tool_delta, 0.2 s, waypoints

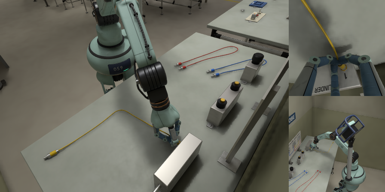R 64 542 312, 25 92 -31, 95 -29 -11, 0, tips 0 -1 131, 8 6 131, -10 -2 132. Camera 1430, -5 71 71, 100 6 0

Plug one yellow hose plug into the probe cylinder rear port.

R501498499500500500500t500505499i496497498m506504498
